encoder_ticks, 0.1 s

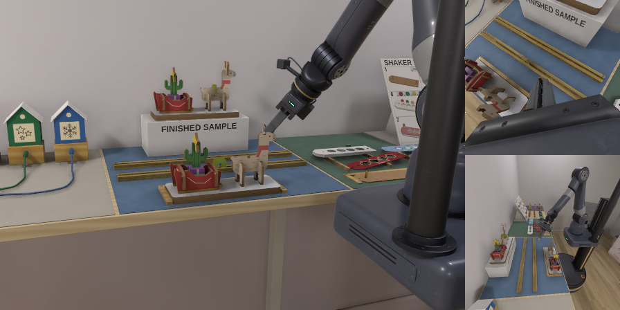R joints -14 26 116 82 17 67, 469 168 119, 47 41 -78, 75 -65 11, 5. Torso joints 534. Base. Camera -540 629 371, 90 -32 -28, -33 -94 3
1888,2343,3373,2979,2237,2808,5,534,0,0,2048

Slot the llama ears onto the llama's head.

1822,2300,3407,3069,2136,2845,0,534,0,0,2048
